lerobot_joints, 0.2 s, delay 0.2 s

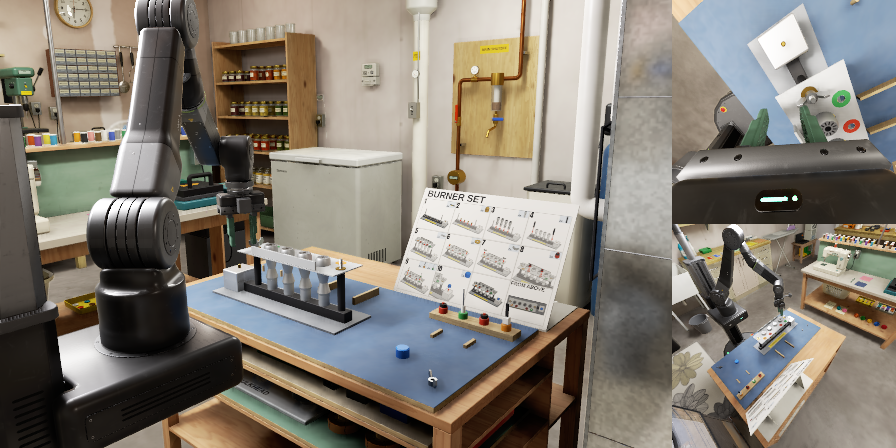R joints -40 41 90 0 50 -26, 472 263 171, 0 0 -100, 92 -40 0, 42. Torso joints 479. Base. Camera -365 -853 524, 71 67 -22, 68 -73 -2
{"j1.pos": -40.3, "j2.pos": 40.9, "j3.pos": 89.7, "j4.pos": -0.1, "j5.pos": 49.6, "j6.pos": -25.9, "grip.pos": 38, "t1.pos": 479.2, "forward.pos": 0.0, "left.pos": 0.0, "turn_left.pos": 0.0}

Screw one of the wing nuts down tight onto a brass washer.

{"j1.pos": -41.6, "j2.pos": 44.0, "j3.pos": 83.5, "j4.pos": 0.0, "j5.pos": 52.6, "j6.pos": -24.7, "grip.pos": 38, "t1.pos": 479.2, "forward.pos": -0.1, "left.pos": 0.0, "turn_left.pos": 0.0}
